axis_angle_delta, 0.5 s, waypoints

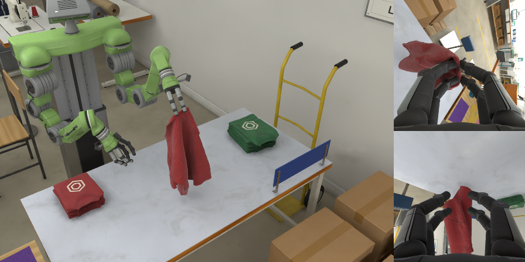R 481 2 247, 40 46 -79, -74 67 2, 32, tips 19 -24 146, 18 24 146, -18 24 147, -18 -24 147. L 633 185 502, 74 -13 -66, 55 -46 70, 0, tips 19 5 147, 18 -10 146, -18 -8 147, -18 8 148. Base. Camera 1750 -541 1322, -67 48 -57, 59 81 -1

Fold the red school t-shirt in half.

right position: 0.9 0.5 0.8; rotation: 0.27 -0.76 0.59 3.4; thumb: 0.0 0.0 0.0; index: 0.0 0.0 0.0; middle: 0.0 0.0 0.0; ring: 0.0 0.0 0.0
left position: 0.8 0.2 2.6; rotation: -0.37 -0.92 0.10 3.6; thumb: 0.0 -3.3 -2.3; index: 0.0 4.3 -3.1; middle: 0.0 4.4 -3.3; ring: 0.0 -4.7 -3.8
base: 0.0 0.0 0.0
